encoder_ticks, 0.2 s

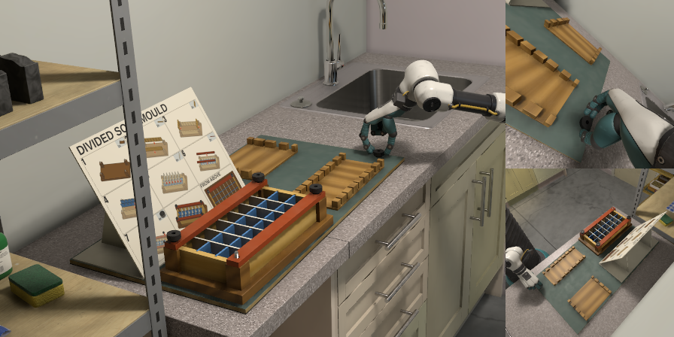R joints 10 26 97 2 -78 42, 477 -438 32, 0 1 -100, 77 -64 0, 29, tips 15 24 124, 23 68 126, 7 69 125, -10 40 66, -22 39 60. Torso joints 451. Base. Camera 1059 1423 815, -12 -91 -39, -99 16 -6
2162,2344,3151,2072,1158,2525,29,15,24,124,23,68,126,7,69,125,-10,40,66,-22,39,60,451,0,0,2048

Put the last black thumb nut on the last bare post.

2159,2343,3145,2070,1167,2526,21,15,28,124,23,62,126,7,64,125,-10,40,66,-21,39,60,451,0,0,2048
